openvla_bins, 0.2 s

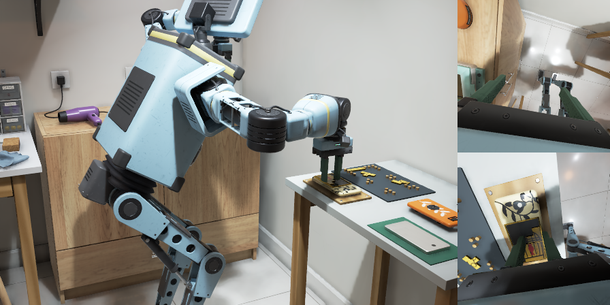R 306 72 1558, 0 95 30, -91 12 -40, 35. L -30 -337 2172, 0 95 31, 43 28 -86, 110. Base. Camera 590, 0 -95 -31

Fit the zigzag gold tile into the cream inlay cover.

131 121 127 128 127 128 80 128 128 128 128 128 128 255 128 128 128
